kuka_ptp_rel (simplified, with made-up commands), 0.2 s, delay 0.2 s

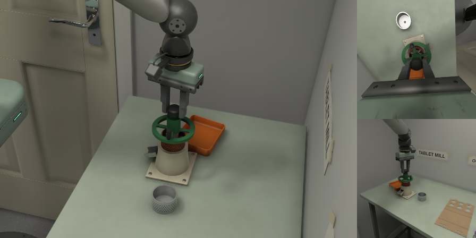R joints -2 29 9 93 -5 59 114, 574 81 176, 0 0 -100, -98 20 0, 31. Torso joints 537. Camera 770 -739 806, -17 77 -62, 97 25 4

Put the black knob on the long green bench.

PTP_REL {A1 3.33, A2 0.36, A3 4.61, A4 0.00, A5 -2.66, A6 0.39, A7 -21.94}
GRIP(0.0)
